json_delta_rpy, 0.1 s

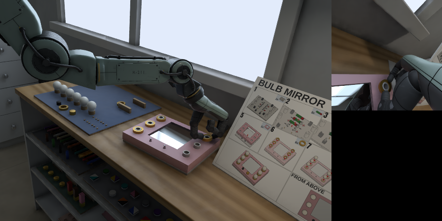R 668 -329 43, -6 -10 -99, 82 -57 1, 15, tips 22 33 128, 23 80 130, 8 54 76, -14 51 68. Base. Camera -21 -716 498, 69 58 -43, 67 -73 9

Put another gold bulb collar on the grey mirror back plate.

{"arm": {"position": {"x": 0.0, "y": 0.1, "z": -1.2}, "grip": 0.00}}
